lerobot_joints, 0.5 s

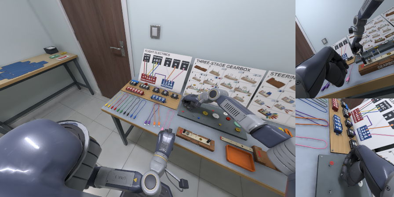R joints 17 77 -87 52 97 -50 -32, 639 -18 30, 2 3 -100, 52 86 3, 0, tips 18 35 106, 19 54 108, 6 44 66, -10 42 59, -22 41 53. L joints -74 -18 3 117 -83 -73 86, 373 18 69, 76 -7 -65, -65 -10 -75, 0, tips 21 -44 80, 18 -48 125, 6 -43 74, -10 -40 66, -22 -38 60. Torso joints 509. Base. Camera 107 35 573, 64 31 -70, 43 -90 0
{"right_j1.pos": 17.0, "right_j2.pos": 76.9, "right_j3.pos": -86.8, "right_j4.pos": 51.6, "right_j5.pos": 97.2, "right_j6.pos": -49.6, "right_j7.pos": -32.2, "right_grip.pos": 0, "right_thumb_x.pos": 17.6, "right_thumb_y.pos": 34.8, "right_thumb_z.pos": 106.3, "right_index_x.pos": 19.0, "right_index_y.pos": 54.3, "right_index_z.pos": 108.2, "right_middle_x.pos": 6.3, "right_middle_y.pos": 44.3, "right_middle_z.pos": 66.2, "right_ring_x.pos": -10.2, "right_ring_y.pos": 42.1, "right_ring_z.pos": 58.5, "right_little_x.pos": -21.6, "right_little_y.pos": 41.0, "right_little_z.pos": 52.9, "left_j1.pos": -74.3, "left_j2.pos": -17.8, "left_j3.pos": 2.7, "left_j4.pos": 116.7, "left_j5.pos": -82.7, "left_j6.pos": -72.6, "left_j7.pos": 86.4, "left_grip.pos": 0, "left_thumb_x.pos": 20.8, "left_thumb_y.pos": -43.9, "left_thumb_z.pos": 80.3, "left_index_x.pos": 17.6, "left_index_y.pos": -48.3, "left_index_z.pos": 124.6, "left_middle_x.pos": 6.2, "left_middle_y.pos": -43.1, "left_middle_z.pos": 74.2, "left_ring_x.pos": -9.9, "left_ring_y.pos": -40.4, "left_ring_z.pos": 66.2, "left_little_x.pos": -22.3, "left_little_y.pos": -38.3, "left_little_z.pos": 60.1, "t1.pos": 509.0, "forward.pos": 0.0, "left.pos": 0.0, "turn_left.pos": 0.0}

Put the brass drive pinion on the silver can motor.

{"right_j1.pos": 22.4, "right_j2.pos": 82.7, "right_j3.pos": -90.2, "right_j4.pos": 64.1, "right_j5.pos": 92.7, "right_j6.pos": -48.4, "right_j7.pos": -14.4, "right_grip.pos": 0, "right_thumb_x.pos": 17.4, "right_thumb_y.pos": 37.7, "right_thumb_z.pos": 104.3, "right_index_x.pos": 18.7, "right_index_y.pos": 51.3, "right_index_z.pos": 106.3, "right_middle_x.pos": 6.3, "right_middle_y.pos": 44.3, "right_middle_z.pos": 67.0, "right_ring_x.pos": -10.2, "right_ring_y.pos": 42.1, "right_ring_z.pos": 59.3, "right_little_x.pos": -21.6, "right_little_y.pos": 41.0, "right_little_z.pos": 53.9, "left_j1.pos": -74.3, "left_j2.pos": -17.7, "left_j3.pos": 2.7, "left_j4.pos": 116.9, "left_j5.pos": -82.7, "left_j6.pos": -72.6, "left_j7.pos": 86.2, "left_grip.pos": 0, "left_thumb_x.pos": 21.4, "left_thumb_y.pos": -44.4, "left_thumb_z.pos": 80.9, "left_index_x.pos": 16.9, "left_index_y.pos": -49.2, "left_index_z.pos": 125.1, "left_middle_x.pos": 6.1, "left_middle_y.pos": -42.8, "left_middle_z.pos": 74.8, "left_ring_x.pos": -9.9, "left_ring_y.pos": -40.6, "left_ring_z.pos": 66.1, "left_little_x.pos": -22.4, "left_little_y.pos": -38.6, "left_little_z.pos": 60.6, "t1.pos": 508.0, "forward.pos": 0.0, "left.pos": 0.0, "turn_left.pos": 0.0}
